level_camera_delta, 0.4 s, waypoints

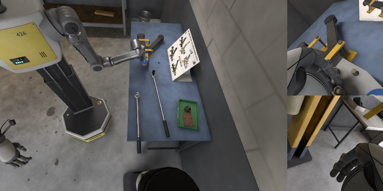R -578 831 87, 0 100 0, 60 0 -80, 43, tips 14 21 134, 25 81 135, 7 80 136, -11 81 131. L 42 931 964, 1 100 -2, -35 -1 -94, 21, tips 16 -32 134, 26 -70 134, 6 -68 134, -11 -45 63. Base. Camera 1025, 6 87 50, 100 -7 0

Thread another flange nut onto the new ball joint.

R500500500500500500501t500499500m500500500r500500500 L502500500502394501501t500499500i500500500m500499501r500500501 B500500500
